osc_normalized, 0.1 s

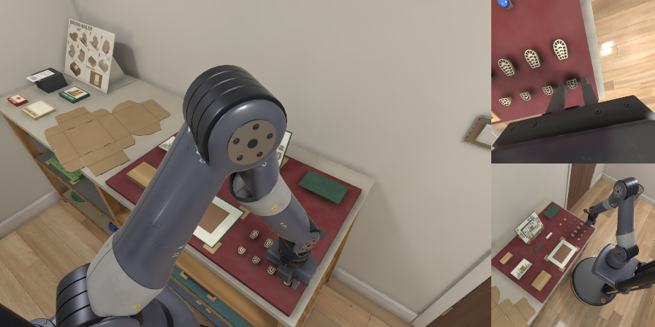R 383 -176 42, 0 0 -100, 0 -100 0, 31. Base. Camera 61 -285 764, 58 43 -69, 59 -81 -1

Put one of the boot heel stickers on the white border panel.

[0.001, -0.001, -0.003, 0.000, 0.000, 0.000, 0.44, 0.000, 0.000, 0.000]
